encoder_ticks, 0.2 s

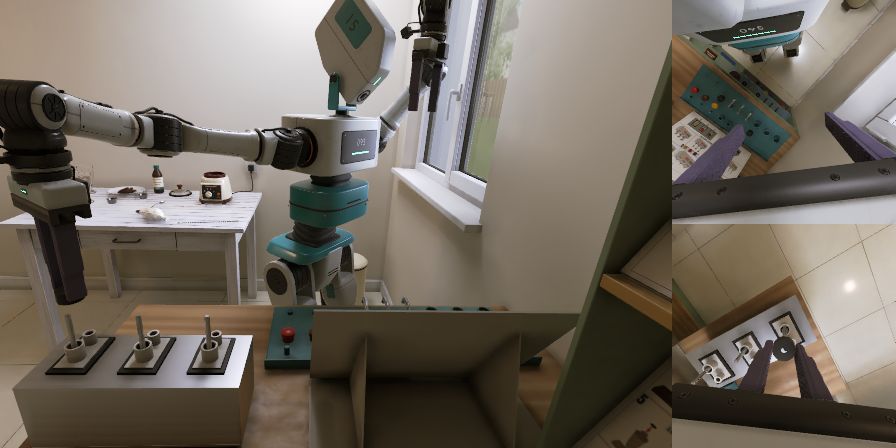R joints 69 109 -61 53 90 -102 -147, 134 -789 259, 0 0 -100, -100 -5 0, 35. L joints 144 13 -88 74 -40 114 -107, 320 40 546, 0 0 -100, 0 100 0, 128. Torso joints 393. Base. Camera 720 -933 539, -54 78 -33, 81 59 5
2832,3286,1359,2656,3070,893,379,35,3687,2196,1042,2885,1597,3350,831,128,393,0,0,2048

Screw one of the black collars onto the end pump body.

2840,3275,1324,2634,3079,920,365,25,3687,2196,1042,2886,1597,3350,831,128,393,0,0,2048
